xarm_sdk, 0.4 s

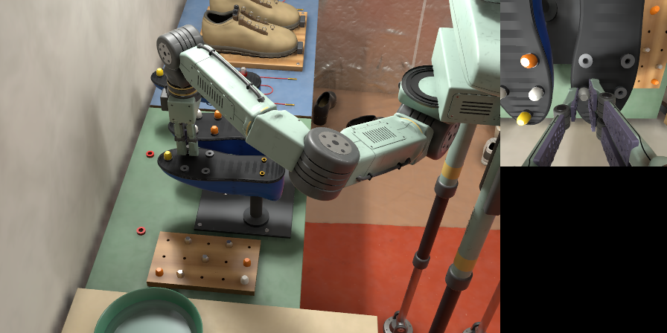R 717 47 955, 1 0 -100, -2 100 0, 14. Base. Camera 466 1027 1869, 9 -71 -70, -99 -12 0
arm.set_servo_cartesian([717.0, 47.4, 954.6, 179.8, 0.3, -179.0])
arm.set_gripper_position(99)
base.move(0.0, 0.0, 0.0)

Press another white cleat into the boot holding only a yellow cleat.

arm.set_servo_cartesian([716.0, 47.1, 956.6, 179.8, 0.3, -179.5])
arm.set_gripper_position(192)
base.move(-0.1, 0.1, 0.0)
